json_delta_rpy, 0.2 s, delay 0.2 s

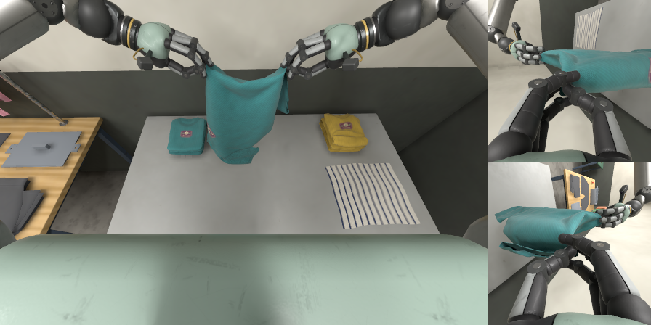R 556 -120 1374, 1 88 -47, 1 47 88, 0, tips 0 2 141, 23 -7 141, 0 16 149, -23 -7 141. L 558 101 1376, -1 -88 -47, -1 47 -88, 0, tips 0 -2 140, 23 6 141, 0 -16 149, -23 4 141. Base. Head 0 60. Camera 123 -2 1648, 49 0 -87, 0 -100 0

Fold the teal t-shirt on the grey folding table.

{"base": {"forward": 2.0, "left": -23.9, "turn_left": -0.1}}
